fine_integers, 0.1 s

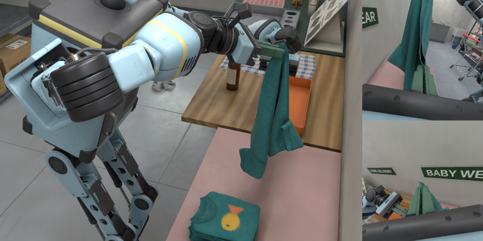R 524 -42 1284, 81 50 -31, 51 -86 -7, 3. L 510 84 1120, -7 -97 -23, -100 7 -2, 3. Base. Camera 599 -904 1703, -28 75 -60, 94 35 0
52397,-4250,128434,-22160,-5452,-15740,282,50953,8387,111978,13066,-14261,10578,256,0,0,0

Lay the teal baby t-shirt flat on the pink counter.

52730,-4266,128113,-23694,-3990,-15709,26,51291,9582,112762,13955,-14639,10648,0,-13,-17,0
